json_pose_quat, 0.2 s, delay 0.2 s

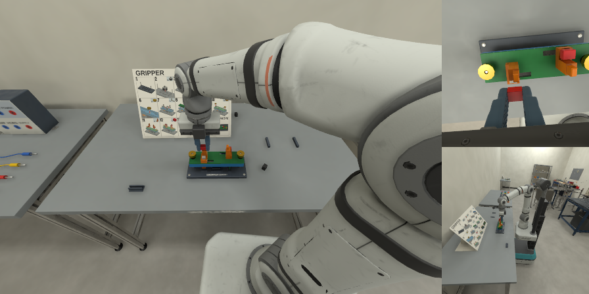R 351 243 149, 1 -1 -100, 9 -100 1, 18. Base. Camera 3 157 524, 68 6 -73, 8 -100 0
{"arm": {"position": [0.351, 0.243, 0.149], "rotation": [0.005, 0.999, 0.043, 0.004], "gripper": 0.018}, "base": [0.000, 0.000, 0.000]}

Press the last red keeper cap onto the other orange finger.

{"arm": {"position": [0.349, 0.245, 0.132], "rotation": [0.000, 0.999, 0.043, 0.003], "gripper": 0.008}}
